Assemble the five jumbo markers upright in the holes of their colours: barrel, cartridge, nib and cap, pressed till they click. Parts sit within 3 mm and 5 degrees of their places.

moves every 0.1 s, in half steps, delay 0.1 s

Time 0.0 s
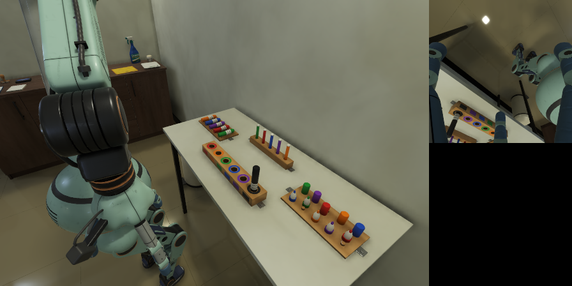C535 R459593298500600499426500567142t500418647i571541647m429541647e429487368

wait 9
R500500500500496500500t500501500i499500500m501500500
R500500500500480500500t500512500i490494500m510494500
R500500500500460500500
R500500500500434500500t500510499i491495499m509495499
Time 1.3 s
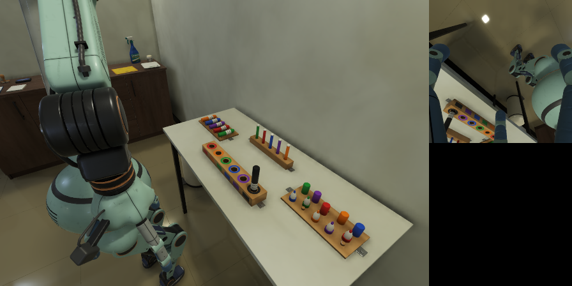C535 R459593298500600499417500555128t500428647i562536647m438536647e429487368

R500500500500414500500t500507499i491495499m509495499
R500500500500406500500t500506500i490495500m510495500
R500500500500404500500t500505500i490494500m510494500
R500500500500404500500t500506500i489494500m511494500
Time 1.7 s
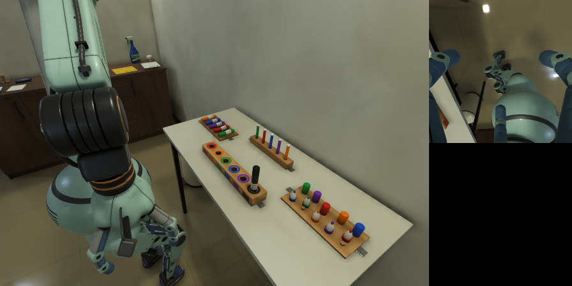C535 R459593298500600499400499491106t500436647i552530647m448530647e429487368

R500500500500404500500t500507500i490494500m510494500
R500500500500404500500t500508500i490494500m510494500
R500500500500410500500t500508500i490494500m510494500
R500500500500426500500t500509500i490494500m510494500
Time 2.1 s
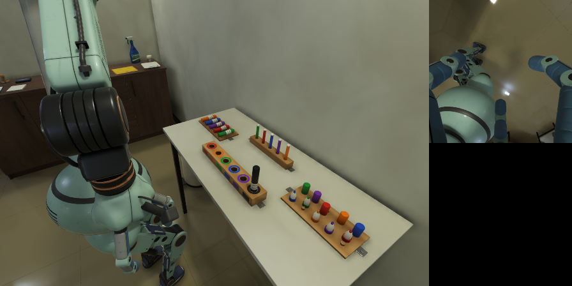C535 R459593298500600499430499428082t500445647i540523647m460523647e429487368

R500500500500446500500t500509500i490494500m510494500
R500500500500470500500t500511500i490494500m510494500
Rt500512500i489494500m510494500
Rt500512500i489494500m511494500
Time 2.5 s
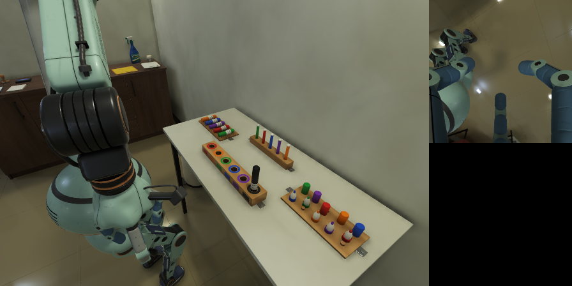C535 R459593298500600499451499413055t500458647i528516647m472516647e429487368

Rt500512500i495497500m505497500
Rt500512500i495497500m505497500
Rt500512500
Rt500507497i488493495m512493495
